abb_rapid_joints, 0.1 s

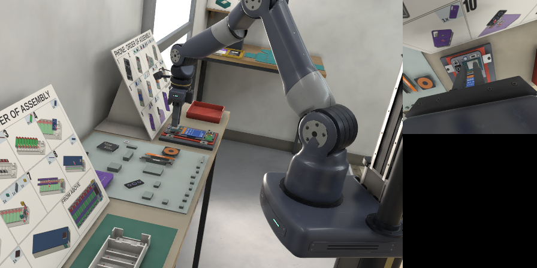R joints 55 49 75 0 56 -35, 359 -424 42, 0 0 -100, -34 -94 0, 17. Torso joints 525. Base. Camera 589 927 584, -21 -90 -39, -98 17 14
MoveAbsJ [54.8,48.8,75.1,0.1,55.9,-34.7], vmax, fine, tool0;
g_MoveTo 17.4;
Set_torso [524.8];
Set_base [0.0,0.0,0.0];

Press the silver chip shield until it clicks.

MoveAbsJ [51.1,45.2,79.7,0.1,54.9,-31.0], vmax, fine, tool0;
g_MoveTo 18.9;
Set_base [0.0,0.1,0.0];
